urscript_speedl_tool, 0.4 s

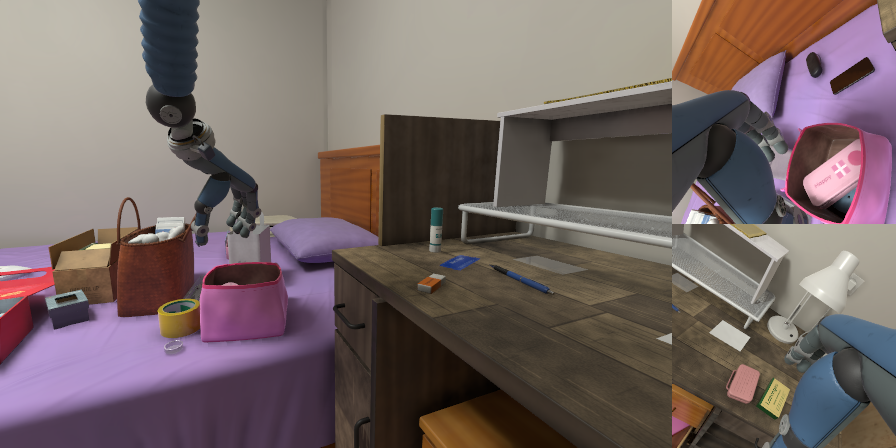R 206 -88 6, 0 100 0, 93 0 36, 154, tips 26 -17 196, 37 167 199, 7 168 200, -22 168 194. L -275 160 773, -27 95 18, -55 0 -83, 92, tips 27 -16 198, 37 -134 200, 7 -134 199, -22 -134 194. Camera 941, 0 18 98, 100 1 0

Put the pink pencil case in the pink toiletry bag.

halt
